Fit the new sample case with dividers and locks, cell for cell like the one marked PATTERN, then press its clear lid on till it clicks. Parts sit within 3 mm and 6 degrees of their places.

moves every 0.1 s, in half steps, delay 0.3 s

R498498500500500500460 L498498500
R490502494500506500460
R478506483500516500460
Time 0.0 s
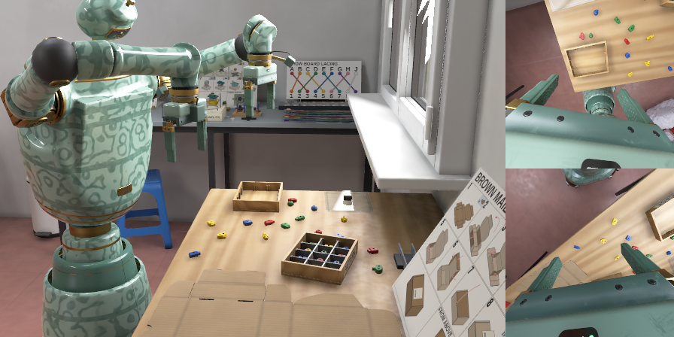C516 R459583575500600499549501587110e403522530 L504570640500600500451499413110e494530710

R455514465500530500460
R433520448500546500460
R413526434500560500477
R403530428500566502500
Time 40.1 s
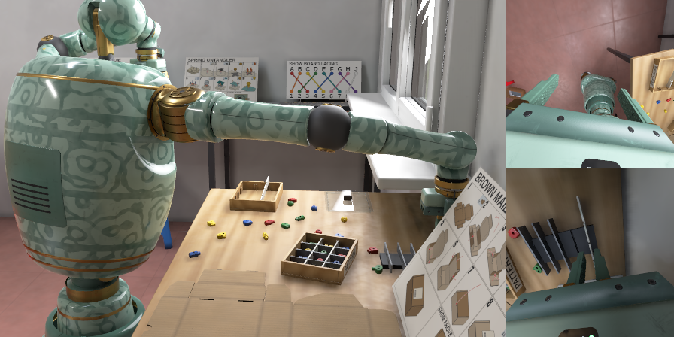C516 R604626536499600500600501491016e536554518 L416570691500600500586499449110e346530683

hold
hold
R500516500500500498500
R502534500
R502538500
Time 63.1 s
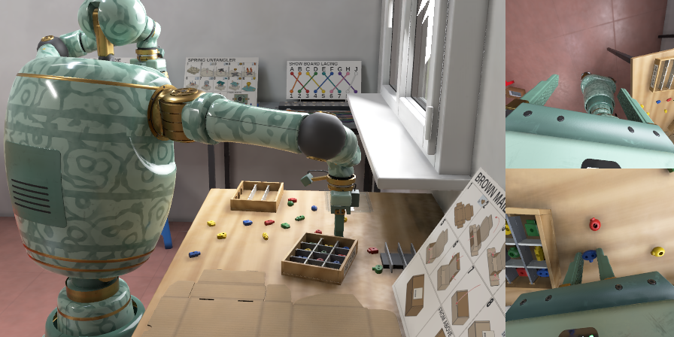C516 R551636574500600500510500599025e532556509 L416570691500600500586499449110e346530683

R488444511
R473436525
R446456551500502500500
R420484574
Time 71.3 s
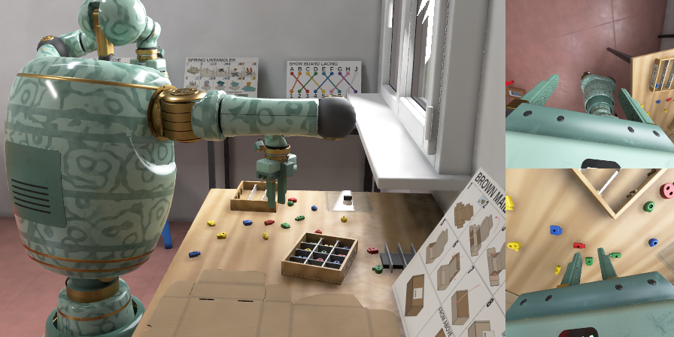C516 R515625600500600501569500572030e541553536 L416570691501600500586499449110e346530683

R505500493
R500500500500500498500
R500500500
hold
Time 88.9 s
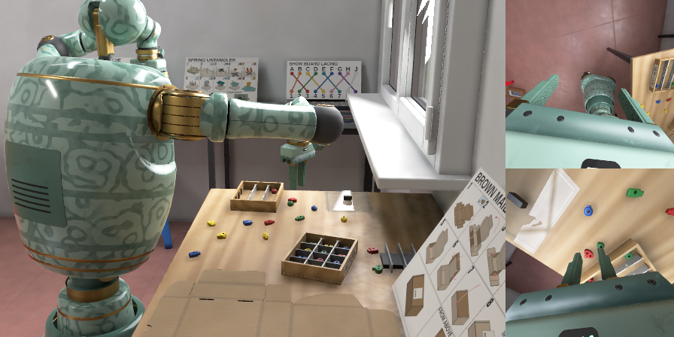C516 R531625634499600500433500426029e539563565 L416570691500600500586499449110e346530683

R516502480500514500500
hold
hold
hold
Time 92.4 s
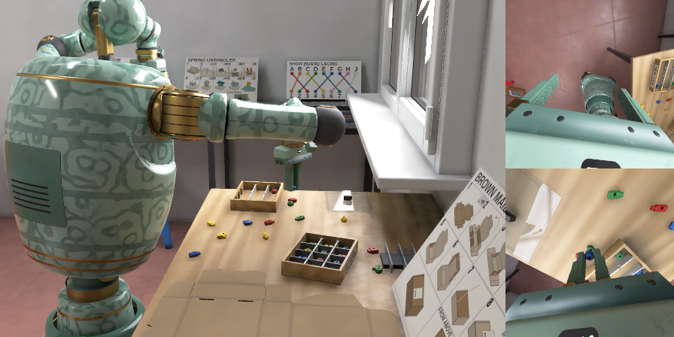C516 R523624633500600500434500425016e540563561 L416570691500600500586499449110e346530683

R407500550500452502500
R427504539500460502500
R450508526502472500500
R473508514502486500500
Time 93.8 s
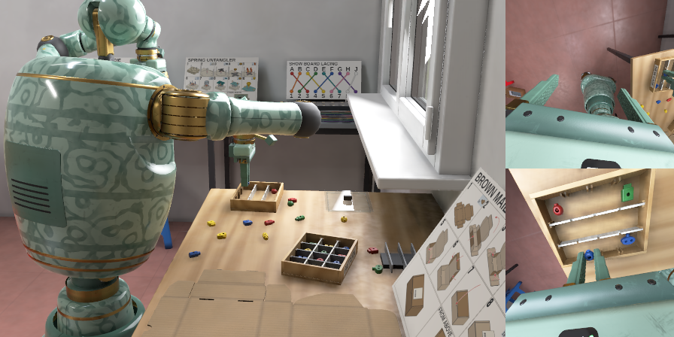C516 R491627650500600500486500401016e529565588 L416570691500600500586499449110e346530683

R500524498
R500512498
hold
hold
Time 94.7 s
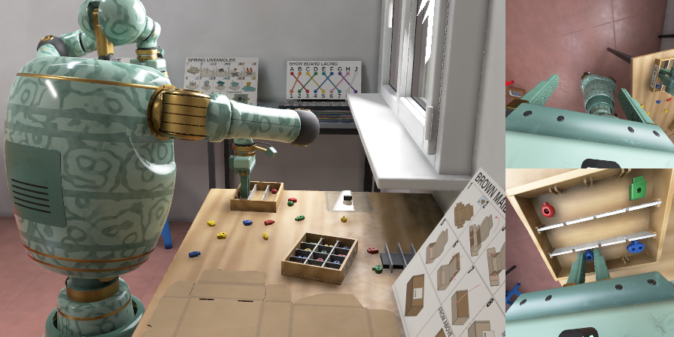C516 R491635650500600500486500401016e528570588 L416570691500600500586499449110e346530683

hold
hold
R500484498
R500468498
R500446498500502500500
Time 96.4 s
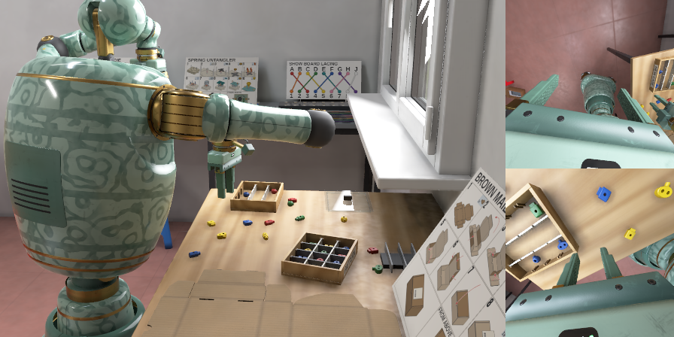C516 R478624617501600500457501410039e536567574 L416570691500600500586499449110e346530683

hold
B500500499
B498501491
B495503477
B492506461
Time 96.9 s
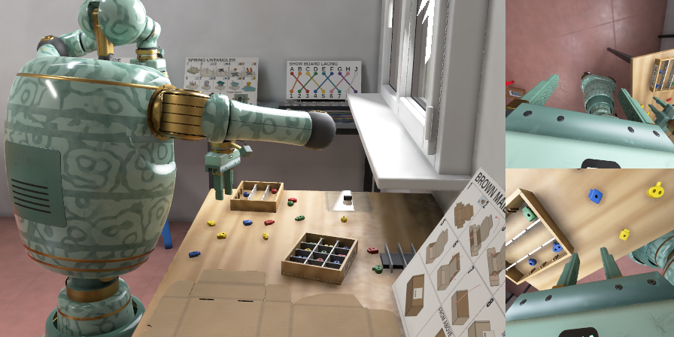C516 R477624616500600500455500411039e536568572 L416570691500600500586499449110e346530683

B489508447
B487510437
B486511431
B486511430
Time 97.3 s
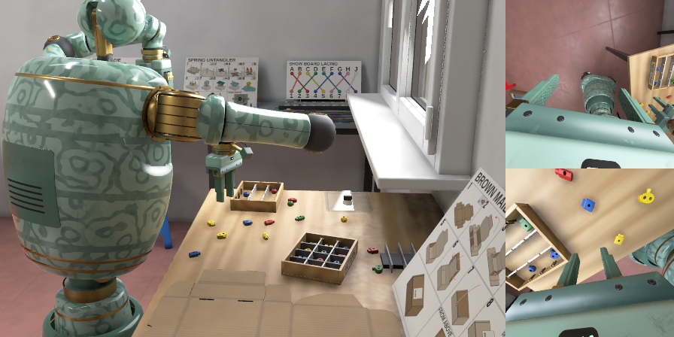C516 R479624610500600500450500414039e535568563 L422570689500600499582499443110e352530686

B487510434
B488509440
B490507451
B493505466
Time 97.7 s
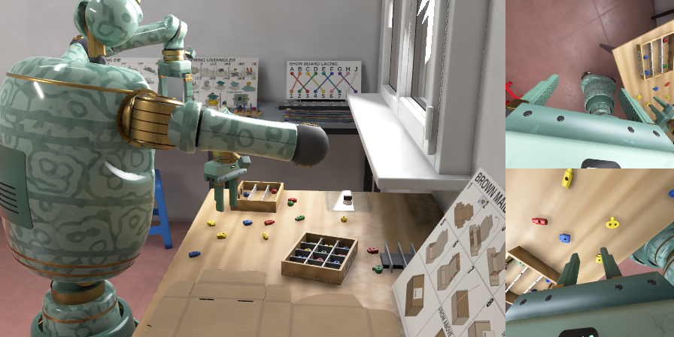C516 R481624591500600500434500425039e526568534 L440570680500600499570499428110e370530690

B497503484
hold
hold
hold
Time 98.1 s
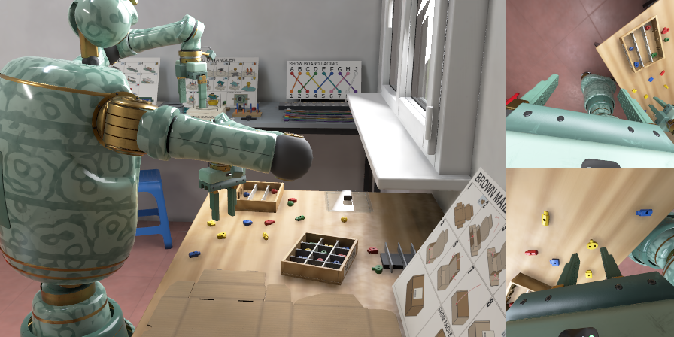C516 R479624577500600500424500435039e516568514 L453570670500600500559500419110e385530691

hold
R496512501
R495528505500502500500
R493544506500504500500
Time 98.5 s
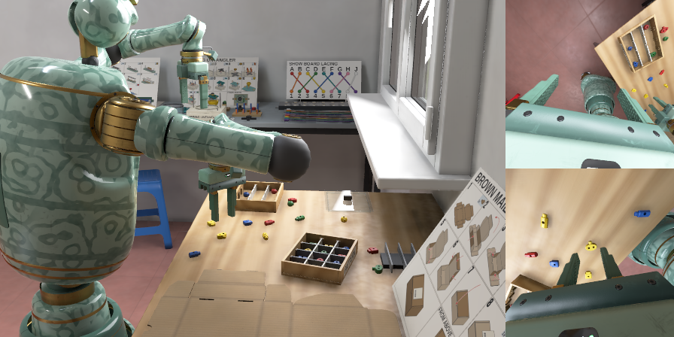C516 R479624576500600500423500436039e516568513 L453570670500600499558499419110e386530691

R493550506
R495544503500502500500
R498532498
R500516498
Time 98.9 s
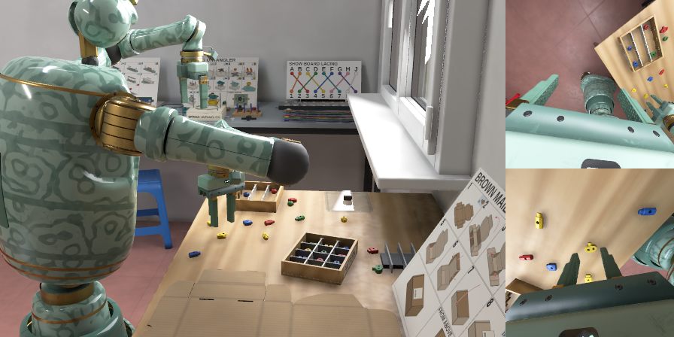C516 R479629577500600500422500437039e515571514 L453570670500600499558499419110e386530691

hold
hold
R498500500500500500483
hold
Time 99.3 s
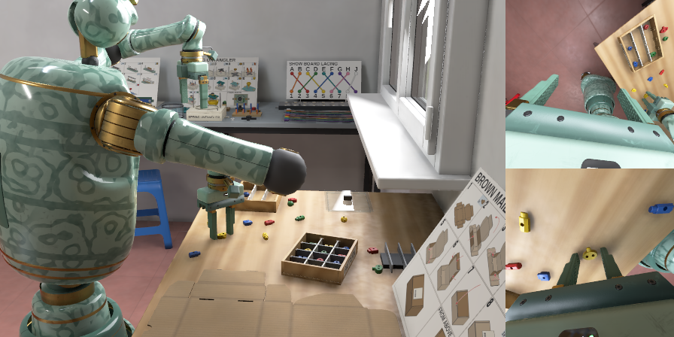C516 R478636578500600500422500438039e514576515 L453570670500600499558499419110e386530691

hold
hold
hold
R500498498500500500496
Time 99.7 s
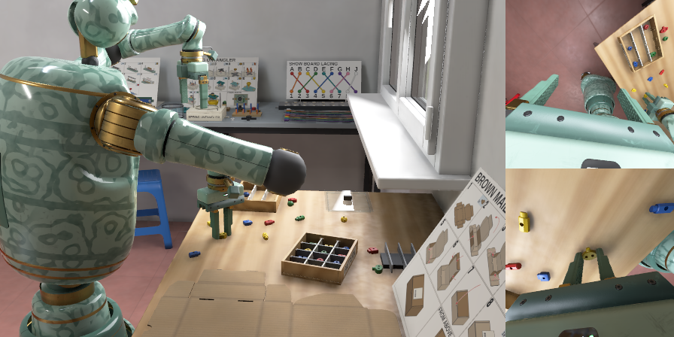C516 R478637578500600500422500438025e514576515 L453570670500600499558499419110e386530691

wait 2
R500500500
R500498500
R498484500
R500466502
R504444509500496500500
R512436524500492500500
R529454557500480500500
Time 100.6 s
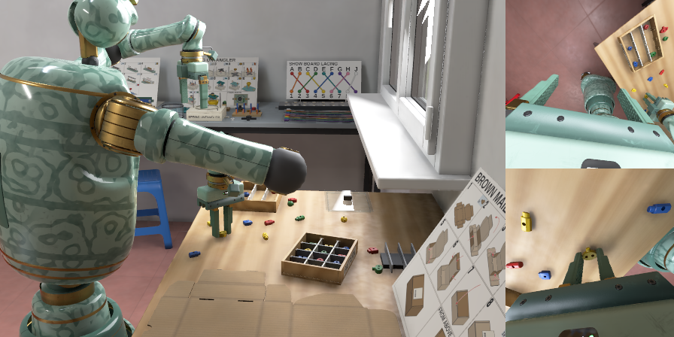C516 R478634578500600500422500438025e514575515 L453570670500600499558499419110e386530691

R549482587500468500500
R559498604500462500500
R559502606502462500500
R557502606502462500500
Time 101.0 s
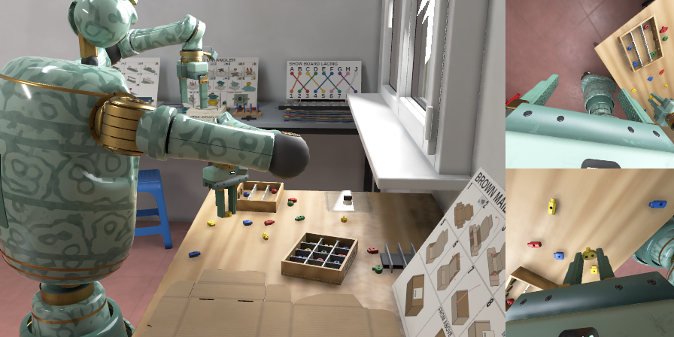C516 R482624586500600500429500430025e516568520 L453570670500600500558499419110e386530691

R559502606503462497500
R559502606503462497500
R559500604503462497500
R555500596502464498500
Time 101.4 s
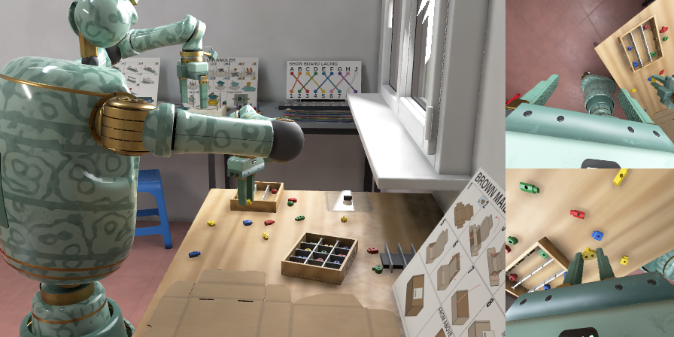C516 R494624609499600499451498413025e515565537 L453570670500600500558499419110e386530691

R548502583502470498500
R534506560502478498500
R523510536502486498500
R510508516
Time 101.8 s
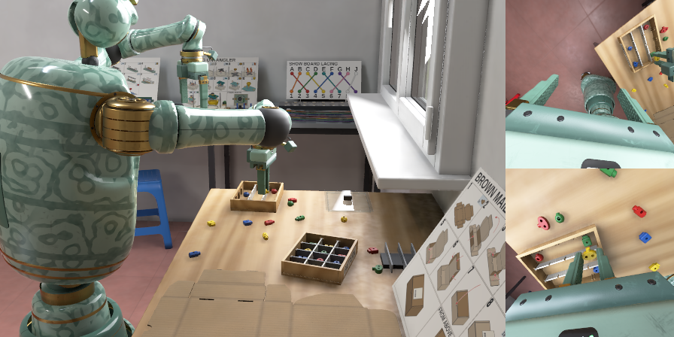C516 R505625630499600499475499403025e508562556 L453570670500600500558499419110e386530691

hold
hold
hold
hold
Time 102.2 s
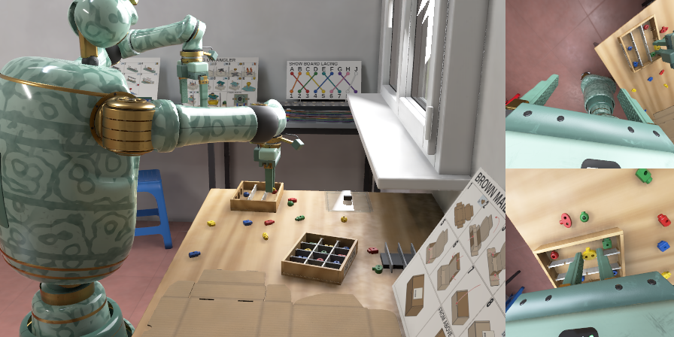C516 R509626637500600499484499401025e502562565 L453570670500600499558499419110e386530691

R498506500500498500500
R496514501500496500500
R496528501
R498538500
R498536500
R498526498
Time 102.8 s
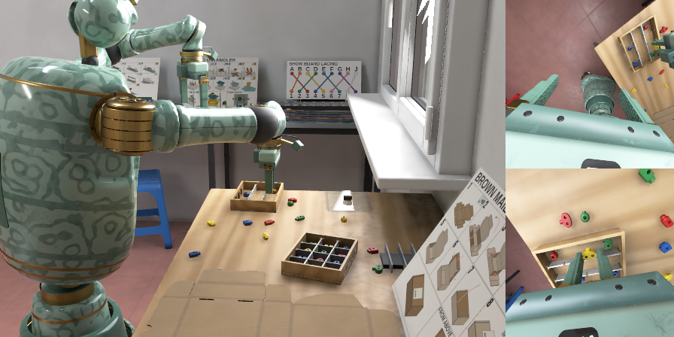C516 R509628637500600500485500401025e502563565 L453570670500600499558499419110e386530691

R500512498
hold
hold
hold
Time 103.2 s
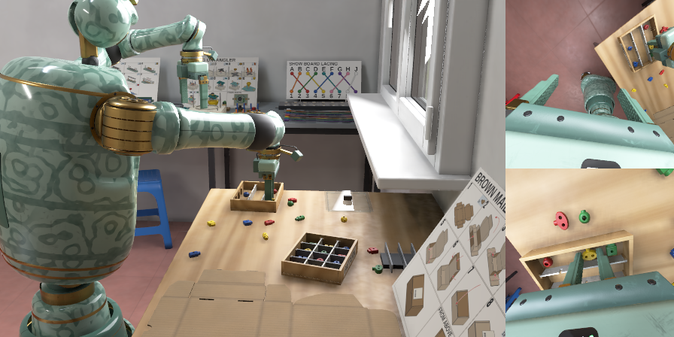C516 R508635637500600499485499401025e500567566 L453570670500600499558499419110e386530691

R500500500
R500500500500500500510
R500500500500500500504
hold
R500498498
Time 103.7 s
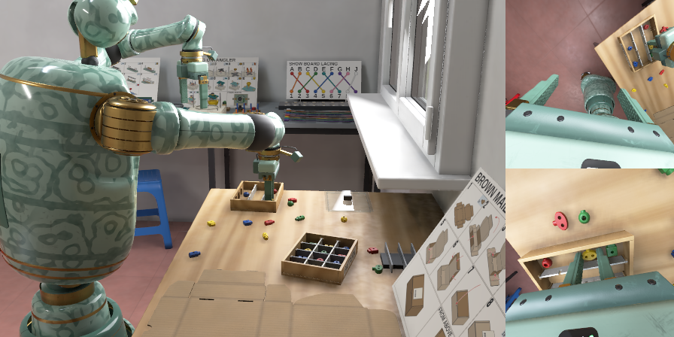C516 R508635637500600499485499401025e500567566 L453570670500600499558499419110e386530691

hold
hold
hold
hold
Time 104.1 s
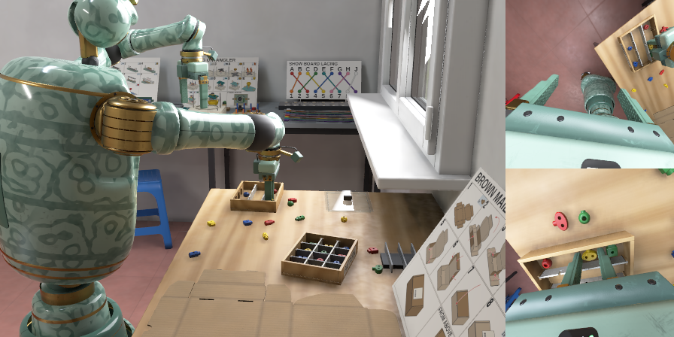C516 R508635637500600499485499401029e500567566 L453570670500600499558499419110e386530691

hold
R500480500
R500460498
R506436490
R515428476500496500500
R540446442500490500500
R562474410500484500500
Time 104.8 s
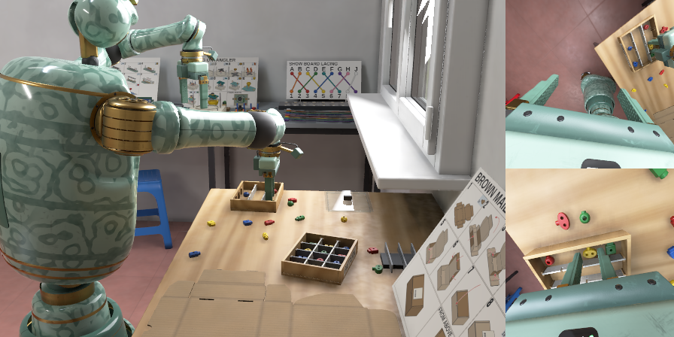C516 R509631637500600500485500401029e501565566 L453570670500600499558499419110e386530691

R576490392500482502500
R576492390500482502500
R574490391500482500500
R574490391498482500500
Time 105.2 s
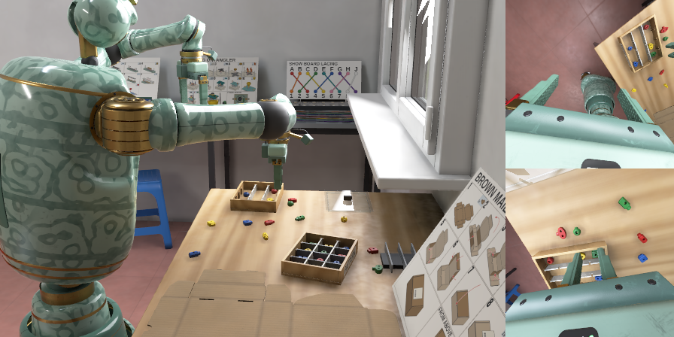C516 R517621626501600500492500400029e509558554 L453570670500600499558499419110e386530691

R576490390498482500500
R576490390500482500500
R574490393500482500500
R574490391500482500500
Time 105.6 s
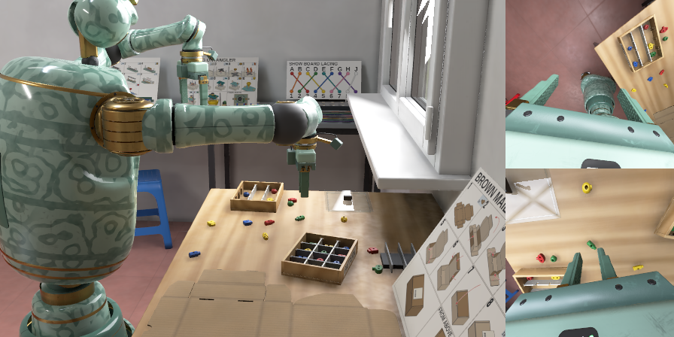C516 R533619603500600500505500400029e516555533 L453570670500600499558499419110e386530691

R574490393498482500500
R574490393498482500500
R570490400500484498500
R562492410500486498500
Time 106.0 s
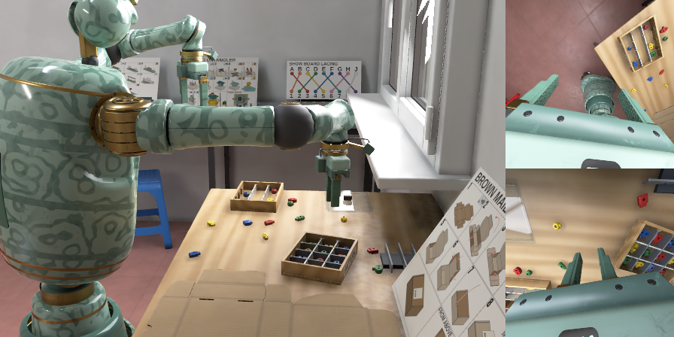C516 R550617581500600501519501402029e517553516 L453570670500600499558499419110e386530691

R546494432500488500500
R531494454500492500500
R515496478
hold
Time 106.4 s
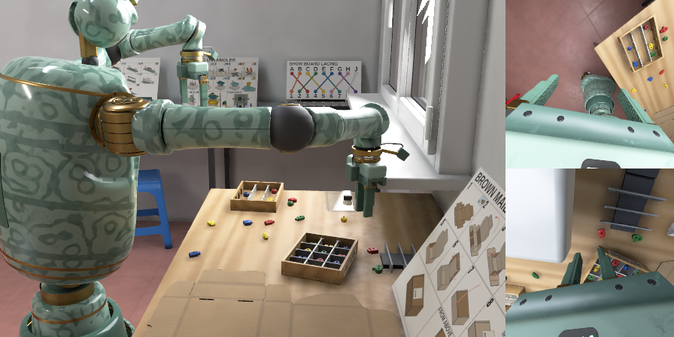C516 R565615560500600501530501405029e516551506 L453570670500600499558499419110e386530691

hold
hold
hold
hold
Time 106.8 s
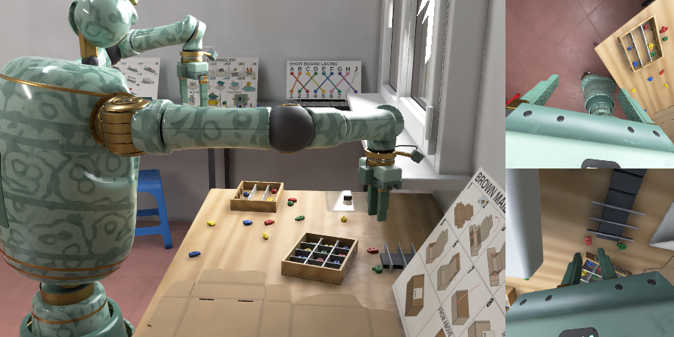C516 R570615554500600501534501406029e516551505 L453570670500600499558499419110e386530691

R497502503501506494500
R495508503503514487500
R491516504505524476500
R485522506507532466500
R481526506505540458500
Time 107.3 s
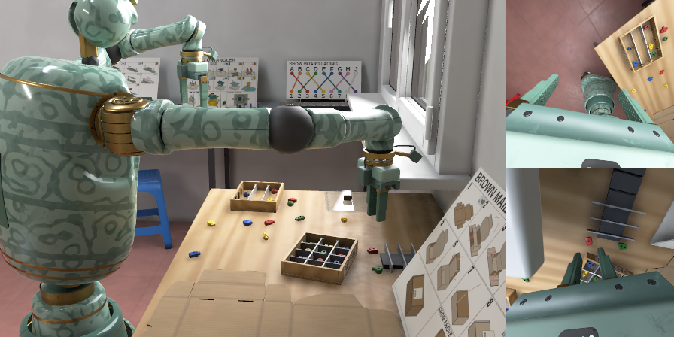C516 R569615555503600501531500405029e516551504 L453570670500600499558499419110e386530691

R481526506504544454500
R481526506500544457500
R483522506497538462500
R488514503497528470500
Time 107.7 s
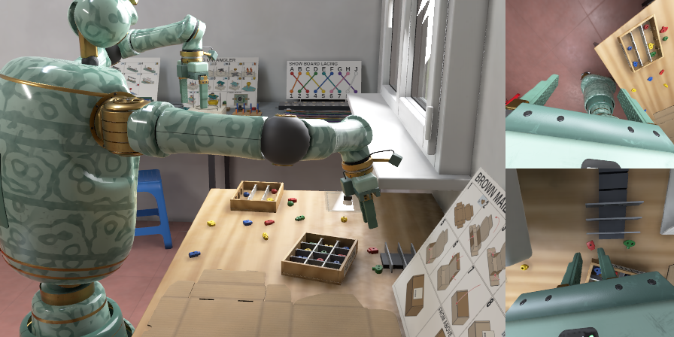C516 R566620555529596501506499400029e513554494 L453570670500600499558499419110e386530691

R492508502498520480500
R496504499
hold
hold
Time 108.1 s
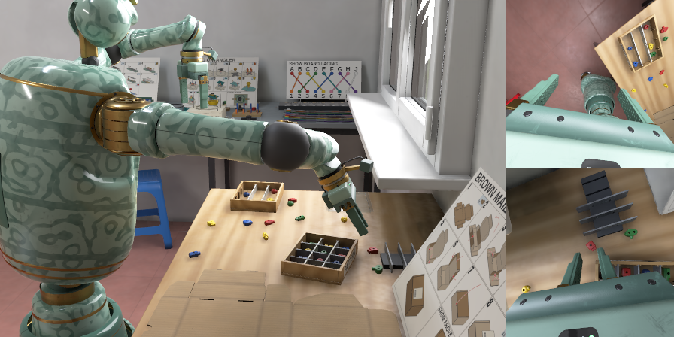C516 R563624557552585490481500402029e513557494 L453570670500600499558499419110e386530691

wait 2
R502502500500512498507
R506506501500524498500
R512518499500532500500
R518526496500534500500e510504545
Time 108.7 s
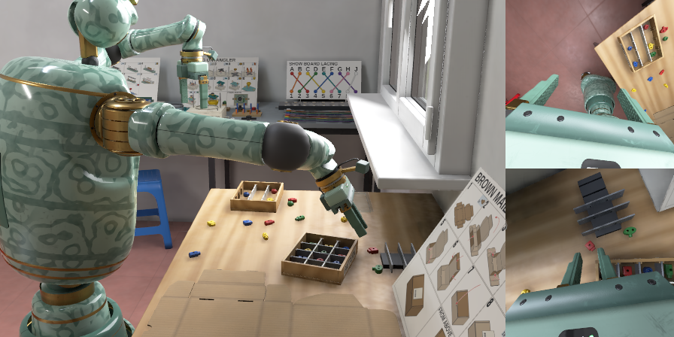C516 R563625556553584488478500402029e514558496 L453570670500600499558499419110e386530691

R519532492500524500500e508502537
R520532489e504508519
R518532490
R514526491
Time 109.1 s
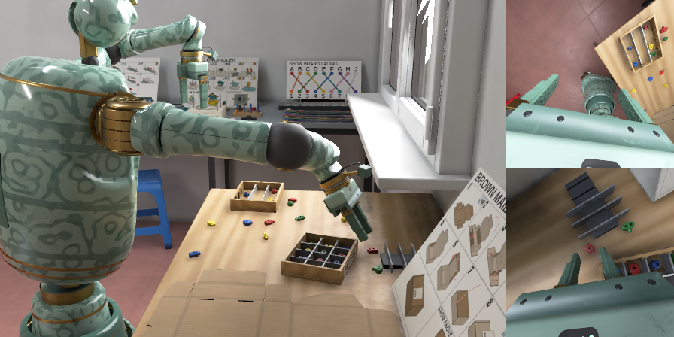C516 R566629556549584477458500409036e516559503 L453570670500600499558499419110e386530691

R507514494
hold
hold
R500498500500500500476
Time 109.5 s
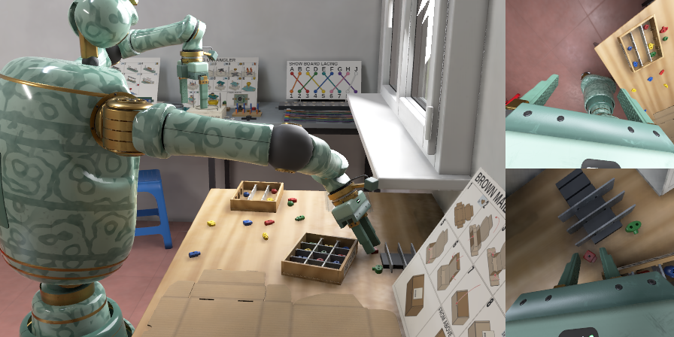C516 R570635554548584475455500411036e516561506 L453570670500600499558499419110e386530691

hold
hold
hold
hold
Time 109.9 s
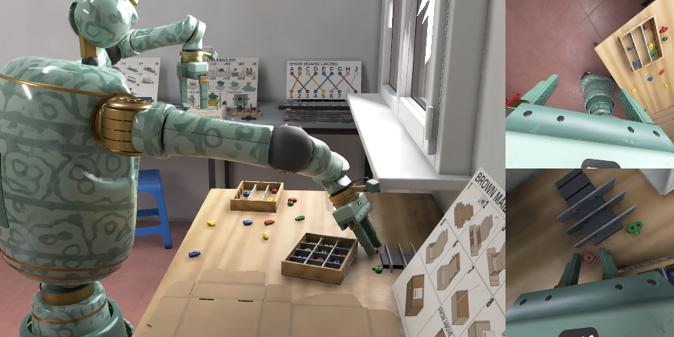C516 R570636554548584476455500411026e516562506 L453570670500600499558499419110e386530691

hold
R489484505
R479468509
R471452515
R460448521
R442464536e504468516
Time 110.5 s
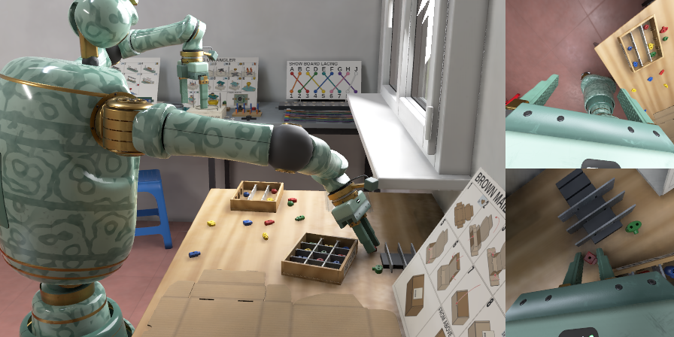C516 R569634555549584476455500411025e516561506 L453570670500600499558499419110e386530691

R425484548e506470534
R416496554e506480546
R412500555e506490552
R416504554e505488558
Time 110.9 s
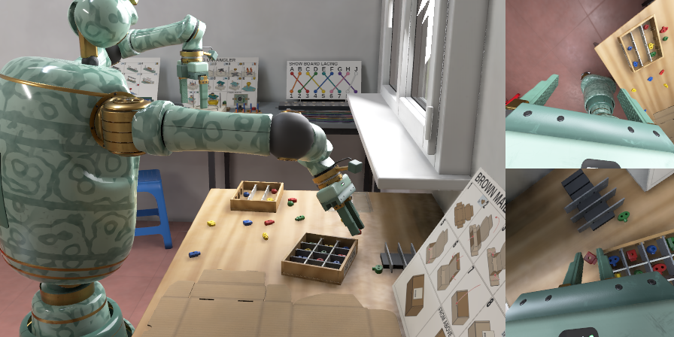C516 R559625561549584476455500411025e516555506 L453570670500600499558499419110e386530691

R429512547e503492557
R468530522
R509546496
R521546485
